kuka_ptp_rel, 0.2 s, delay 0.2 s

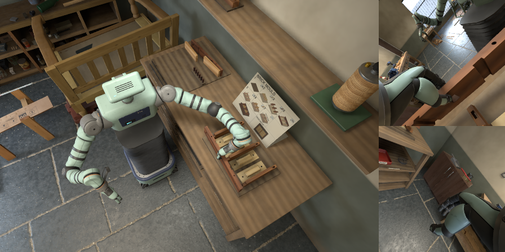R joints 34 51 3 127 97 -119 60, 475 -271 145, 0 0 -100, 94 34 0, 32, tips 13 17 104, 18 62 105, 3 62 105. L joints 62 60 -17 67 149 -132 -24, 551 352 168, 0 0 -100, 2 100 0, 15, tips 12 -24 105, 18 -51 106, 4 -52 105. Torso joints 191. Base. Camera 898 -51 1388, -44 23 -87, 47 88 0

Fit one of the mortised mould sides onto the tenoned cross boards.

R: PTP_REL {A1 -0.03, A2 0.03, A3 0.03, A4 0.06, A5 0.03, A6 0.00, A7 0.03}
R: GRIP(32.2)
L: PTP_REL {A1 -2.93, A2 -1.47, A3 2.28, A4 1.96, A5 -4.44, A6 3.98, A7 -1.07}
L: GRIP(0.0)
